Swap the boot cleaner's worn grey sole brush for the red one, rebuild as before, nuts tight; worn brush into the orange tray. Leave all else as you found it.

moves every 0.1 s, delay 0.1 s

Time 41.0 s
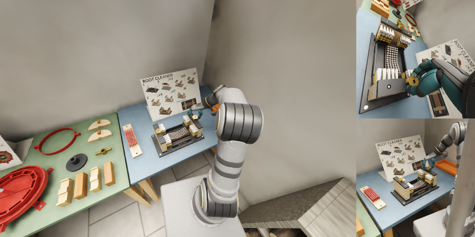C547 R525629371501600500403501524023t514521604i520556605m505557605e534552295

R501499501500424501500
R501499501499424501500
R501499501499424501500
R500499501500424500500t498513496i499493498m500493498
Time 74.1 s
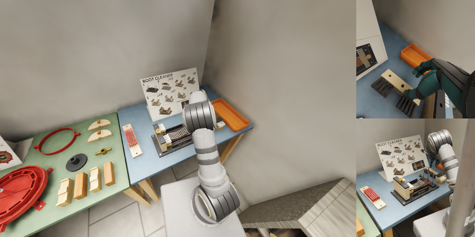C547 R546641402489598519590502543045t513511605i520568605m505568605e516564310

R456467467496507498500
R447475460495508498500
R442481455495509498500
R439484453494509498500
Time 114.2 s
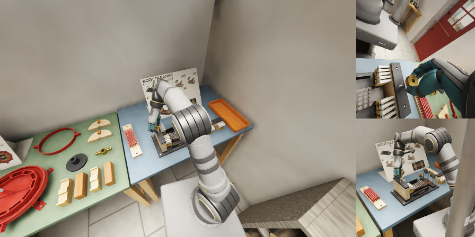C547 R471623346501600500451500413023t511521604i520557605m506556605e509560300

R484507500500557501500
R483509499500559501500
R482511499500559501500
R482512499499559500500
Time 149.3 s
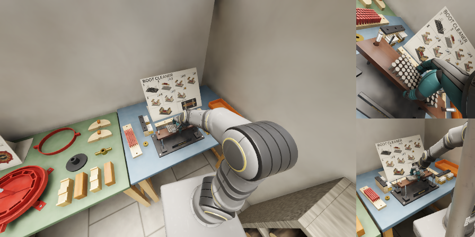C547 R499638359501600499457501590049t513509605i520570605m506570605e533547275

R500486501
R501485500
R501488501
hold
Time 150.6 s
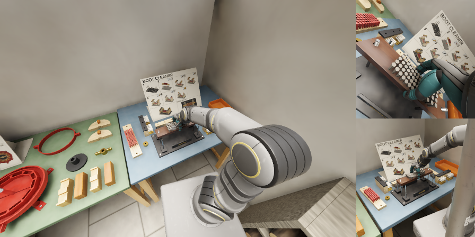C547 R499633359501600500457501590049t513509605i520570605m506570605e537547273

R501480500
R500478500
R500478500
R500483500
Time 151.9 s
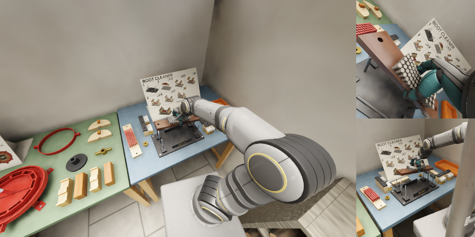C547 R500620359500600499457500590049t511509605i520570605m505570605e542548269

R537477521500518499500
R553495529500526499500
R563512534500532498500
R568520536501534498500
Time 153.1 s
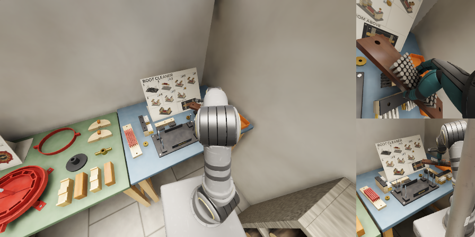C547 R553629387504600496545502589049t512509605i520570605m506570605e522552292

R572529538500534498500
R571529538499534498500
R569528537499533498500
R564527534499531498500
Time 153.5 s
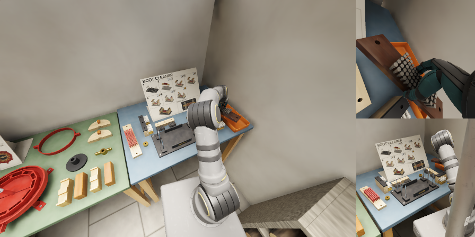C547 R575638399504600493574502567049t512509605i520570605m506570605e520566313

R552524528500525499500
R539520520500519499500
R523514512
R512507506
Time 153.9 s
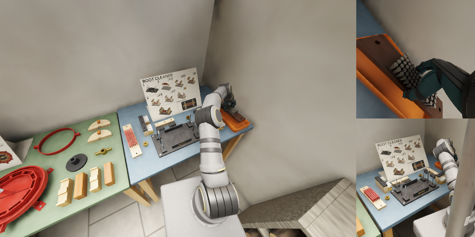C547 R591645407503600491589502545049t512509605i520570605m506570605e529584328

Rt504531493m498483496
hold
hold
hold
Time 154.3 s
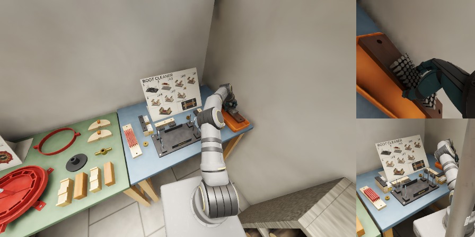C547 R593646408503600491590501543049t514508605i520570605m504570605e532589330

hold
Rt500531492i500484498m500485496
hold
R500499499
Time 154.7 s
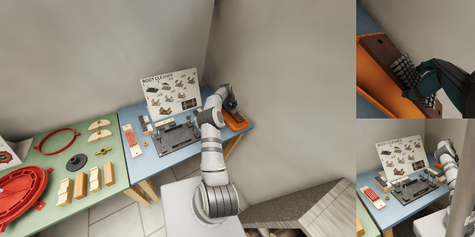C547 R593646408503600491590501543049t514508605i520570605m504569605e532589329

hold
hold
hold
R501510498501498500500t500531493
R501521497503495500500
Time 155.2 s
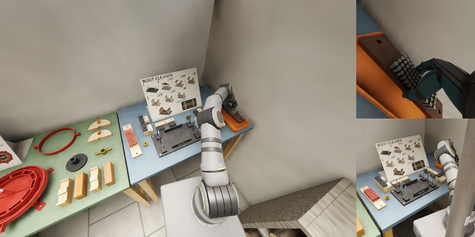C547 R593646408503600491590501543049t514508604i520570605m504570605e532589329

R501532496
R500535497
R500531499
R500523499
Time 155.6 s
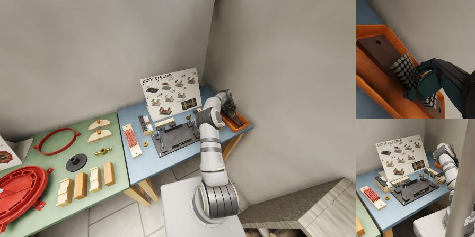C547 R593655407503600494588500547049t512508604i520570605m504570605e531589330

R500513500
hold
R500502500
hold
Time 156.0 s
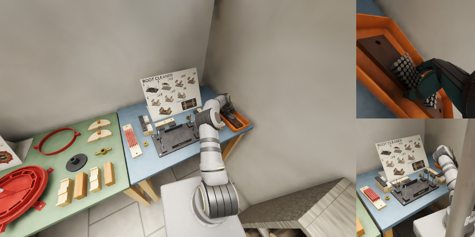C547 R593660407503600494588500547049t512508604i520570605m504570605e531591330

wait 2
Rt500524496i500488499m501488497
Rt500508500i500496500m500496500
Rt500499500i500501500m499500500
Rt500499500m499501500
Rt500499500i500502500m500502500
Rt500499500i500503500m500502500
R500500500t500495499i500506500m500506500
Rt500492500i500508500m501508500
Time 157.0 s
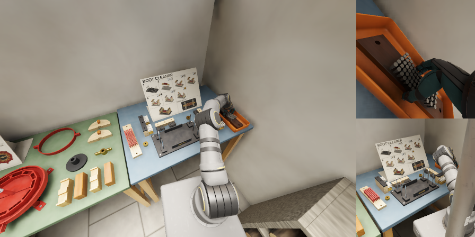C547 R593660407503600494588500547054t512505604i520572605m504572605e531591331

Rt500495500i500505500m501505500
Ri500501500
hold
Rt501501500
R500498500
R500488500t500501500
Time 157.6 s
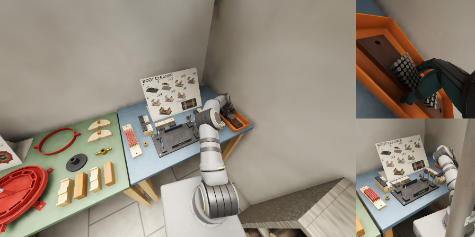C547 R593660407503600494588500547067t513500604i520579605m505579605e531591330

R500476500
R500462500
R499452500
R494447499
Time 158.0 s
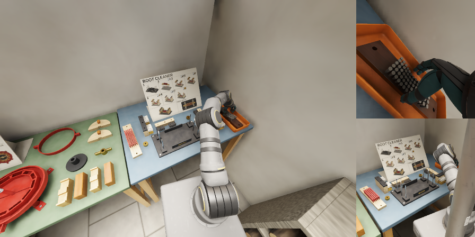C547 R593653407503600494588500547066t513500604i520579605m505579605e531589330

R486448499500498500500
R468457498500486500500
R450469498500473500500
R434482497500464500500
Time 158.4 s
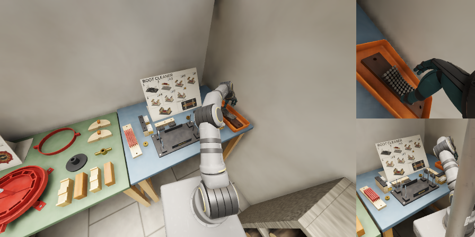C547 R588638407504600495585499553066t513500604i520579605m505579605e529581326

R425493496500460501500
R420500496500458501500
R418503496500458501500
R417503496501458501500
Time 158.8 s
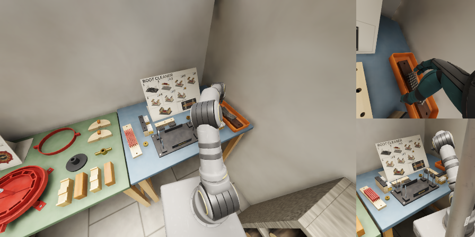C547 R569635406505600497561500579066t513500604i520579605m505579605e523568316

R417503496500458501500
R417503495500458502500
R417503493500458502500
R418503490500458502500
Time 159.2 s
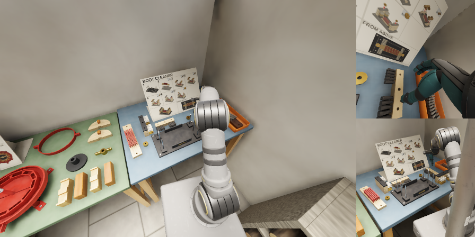C547 R543637405506600499520500598066t513500604i520579605m505579605e524561308

R419502487500458502500
R419502484500457502500
R420503481499457502500e507500500
R421503477499457502500
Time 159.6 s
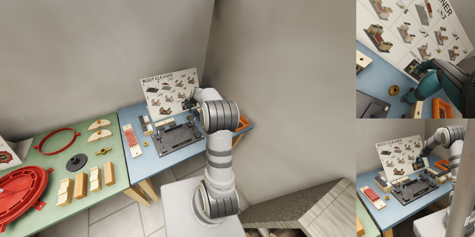C547 R515638401504600501470500595066t513500604i520579605m505579605e527558305

R422503474499457502500
R424503471499457502500
R425503468499457502500
R427503464499457502500
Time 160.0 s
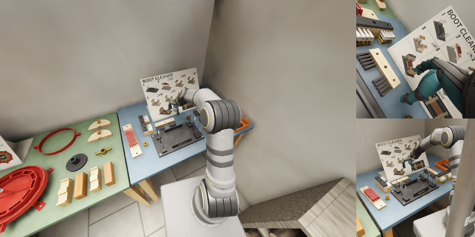C547 R491639393503600502431500573066t513500604i520579605m505579605e528559306

R427503461499457502500
R429503459499458501500
R430503457498458501500
R431503455498458501500
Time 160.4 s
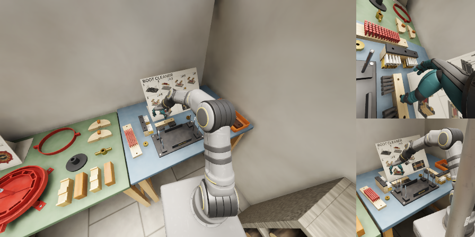C547 R468640381501600502406500535066t513500604i520579605m505579605e527561309

R432503454498458501500
R432503454499459501500
R433503454499459500500
R436503456499461500500
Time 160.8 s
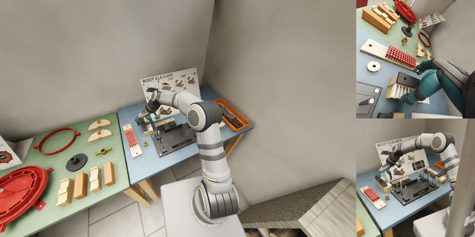C547 R447641367500600501400500491066t513500604i520579605m505579605e520567314

R441504459499463500500
R454508468499471500500
R468511478499480500500
R483509488
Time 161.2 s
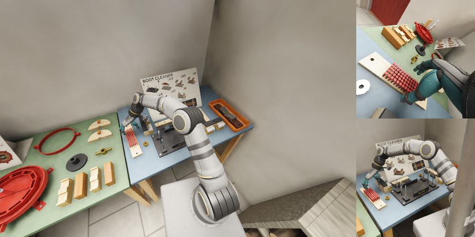C547 R430643355501600500411501455066t513500604i520579605m505579605e509576318

hold
R498502498
hold
hold
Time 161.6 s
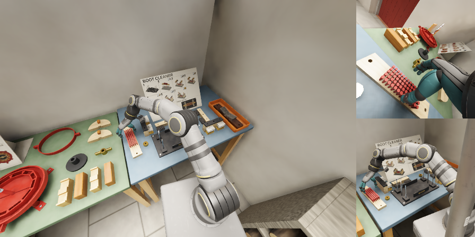C547 R426644353501600500414501450066t513500604i520579605m505579605e505580319

hold
hold
R501499500
hold
hold
R502499501
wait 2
R501499500
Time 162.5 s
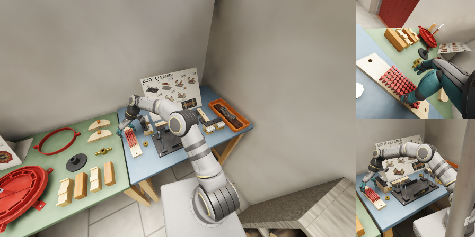C547 R426645353501600500413500450066t513500604i520579605m505579605e505580319

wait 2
R500506502
R500514503
R501524503
R501531502
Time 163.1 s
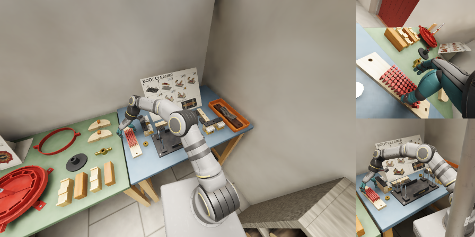C547 R426646354501600500413500450066t513500604i520579605m505579605e505581319

R501532501
R501530501t500504500i500498500m500497500
R501525500t500506500i500495500m500495500
R501519500t500506500
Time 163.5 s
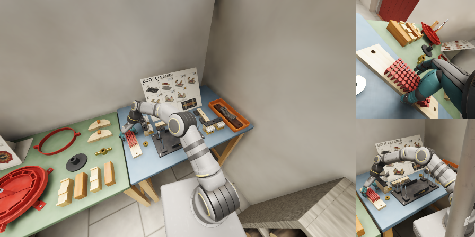C547 R426655354501600500413500450065t513501604i520578605m505578605e504585321

R501512500t500506500i500495500m500495500
Rt500505500i500495500m500495500
Rt500505500i500495500m500495500
Rt500505500i500498500m500498499
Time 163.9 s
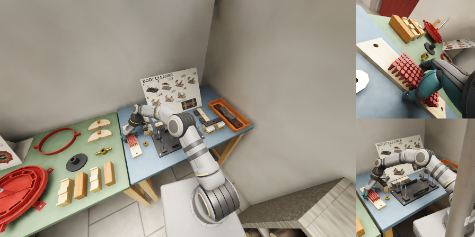C547 R426660354501600500413500450053t513507604i520573605m505573606e504587322

Rt501517499i499493500m500493499
Rt502528495i499487499m500487497
Rt502531493i499485498m500485497
Rt502531493i499484498m500484497
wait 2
R501489500
R501477500
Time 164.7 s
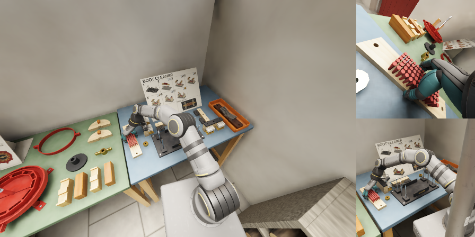C547 R426660354501600500413501450049t513510605i520571605m505571605e504587322

R501463500
R501456500
R504452501
R509452502500502501500
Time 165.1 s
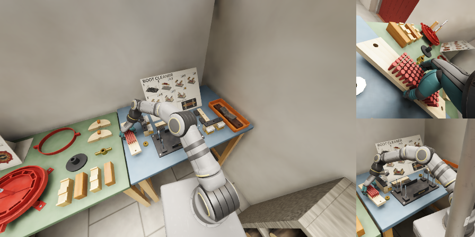C547 R427652354501600500413501450049t512510605i520571605m506571605e505584321

R520453504500511501500
R533456505500522500500
R550462508500535500500
R564468510499545500500
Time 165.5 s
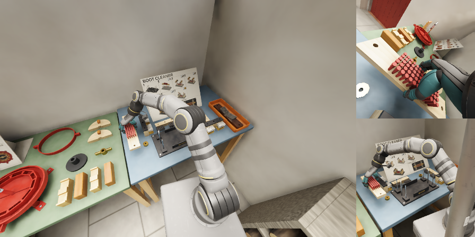C547 R433636355500600500408500461049t512510605i520571605m506571605e510574317

R575473512499551500500
R580476513499554499500t504531492
R581477513500554499500
R581477513500554499500
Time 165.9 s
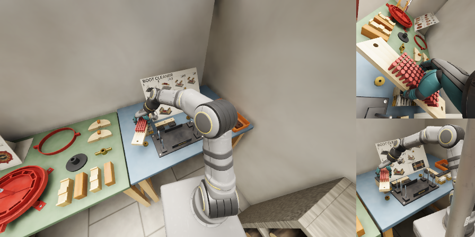C547 R454628359500600500401500513049t513510605i520571605m506571605e524557302

R581477513500554500500
R580477513500554500500
R577480512499555500500
R570485511499552500500
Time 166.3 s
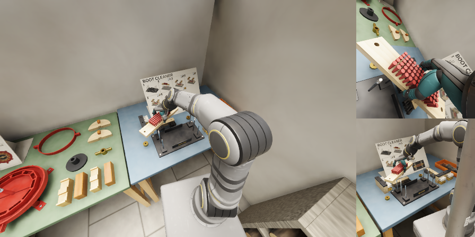C547 R476622362500600500420500559049t514510605i520571605m506571605e528548282

R554495509500539500500
R537504506
R520507504500510499500
R510506502
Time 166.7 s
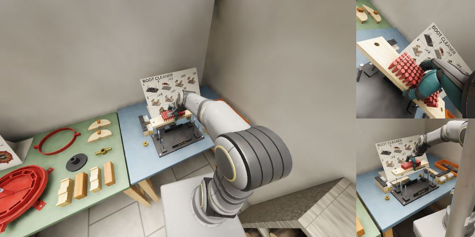C547 R495620365499600500456500590049t514510605i520571605m506571605e529547272

Rt501531492
hold
hold
hold
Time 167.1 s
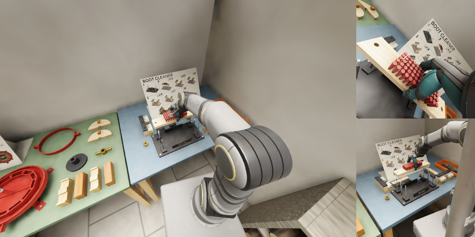C547 R496621365500600500457500590049t513510605i520571605m506571605e529547272

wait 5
R500500501
hold
hold
R500499501
hold
hold
R504501493
R508502486
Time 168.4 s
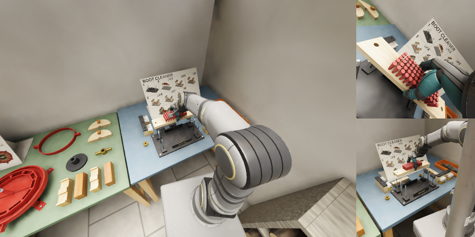C547 R496621366500600500457500590049t513510605i520571605m506571605e529547273

R510504481
R510505481499499499500
R508506486
R505506492
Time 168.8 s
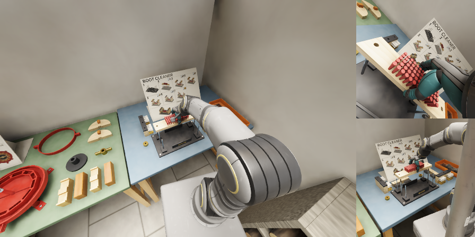C547 R499623360500600500457500590049t513510605i520571605m506571605e529547268

R503507497
R501508499
R501510500
R501511500
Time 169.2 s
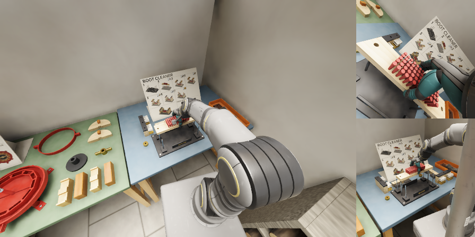C547 R500625359501600499456501590049t513510605i520571605m506571605e529547267

R501509500
hold
hold
R500500501
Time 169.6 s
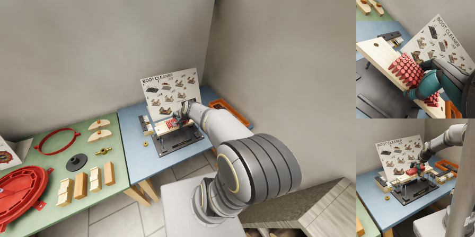C547 R500628359501600499456501590049t513510605i520571605m506571605e529547268

hold
hold
R500507501
R501516501
R501525500
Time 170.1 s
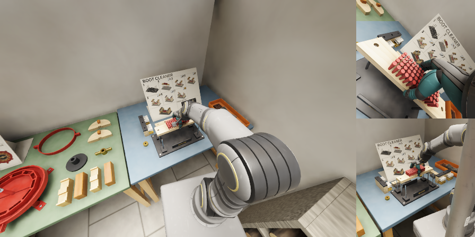C547 R500629359501600499456501590049t513510605i520571605m506571605e529547269

R501529500
R501530500
R501529500500501500500
R501528501
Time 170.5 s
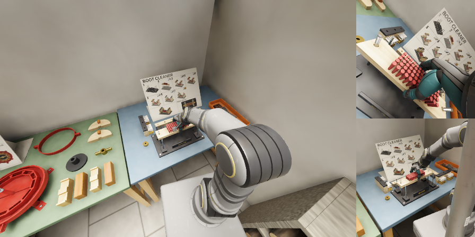C547 R500638359501600499456501590049t513510605i520571605m506571605e529547273

R500526501
R500525500
R501524500
R501523500
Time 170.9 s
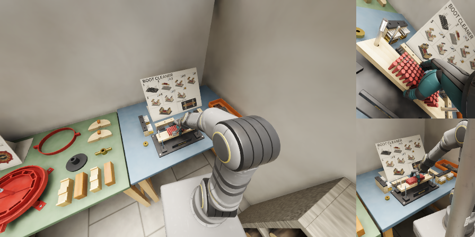C547 R500645359501600499457501590049t513510605i520571605m506571605e530548279

R501525500
R502527499499500499500
R501523499500500500500e536510529
R501516500e541511525
